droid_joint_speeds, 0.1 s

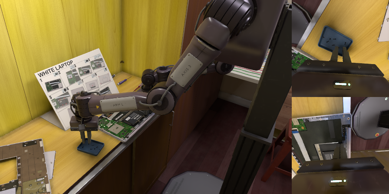R joints 7 -8 -36 69 9 -79 119, 413 32 787, 0 1 -100, -100 2 0, 1. L joints 21 17 8 53 -43 -71 -27, 516 372 792, 0 0 -100, 82 58 1, 13. Torso joints 872. Base. Camera -65 881 1501, 42 -73 -54, -85 -52 5

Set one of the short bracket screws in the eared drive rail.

[0.00, 0.00, 0.00, 0.00, 0.00, 0.00, 0.00, 1.00, 0.23, 0.31, -0.56, -0.28, -0.56, 0.44, -1.10, 0.91, 0.000, 0.000, 0.000, 0.00]
